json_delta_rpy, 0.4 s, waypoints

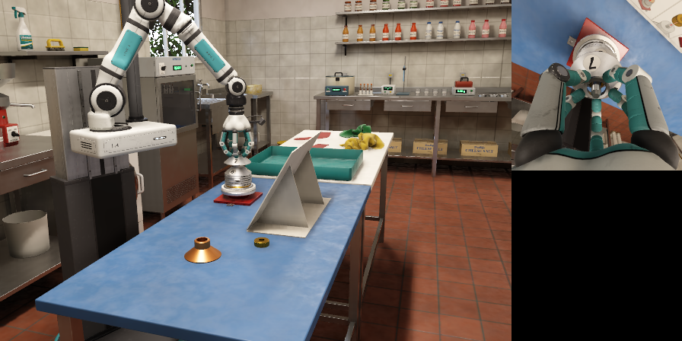R 324 372 183, 0 -1 -100, 1 -100 1, 41, tips 0 -29 145, 27 -9 145, 17 23 145, -17 22 145, -27 -9 145. Base. Camera 1572 -865 543, -66 71 -24, 73 68 -2

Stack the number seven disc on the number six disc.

{"arm": {"position": {"x": 0.0, "y": 0.0, "z": -34.0}, "rotation": {"roll": 0.1, "pitch": 0.0, "yaw": 0.0}, "grip": 0.16, "thumb": {"thumb_x": 0.0, "thumb_y": 0.7, "thumb_z": 0.0}, "index": {"index_x": -2.7, "index_y": 1.0, "index_z": -1.1}, "middle": {"middle_x": -1.2, "middle_y": -2.0, "middle_z": -0.8}, "ring": {"ring_x": 1.9, "ring_y": -2.2, "ring_z": -0.9}, "little": {"little_x": 2.1, "little_y": 0.1, "little_z": -1.4}}, "base": {"forward": -0.4, "left": -0.5, "turn_left": 0.0}}
